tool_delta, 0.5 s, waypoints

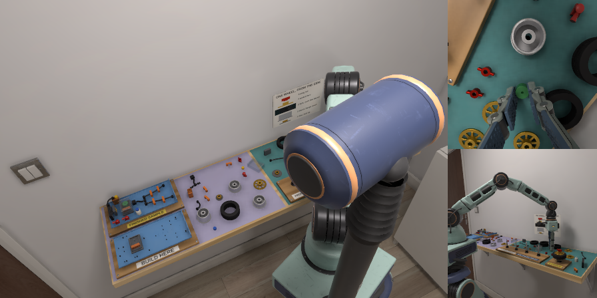R 372 976 1039, 0 100 -1, -93 0 37, 20. Base. Camera 1005, -8 70 71, 99 11 0

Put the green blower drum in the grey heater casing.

R514511423500500500490
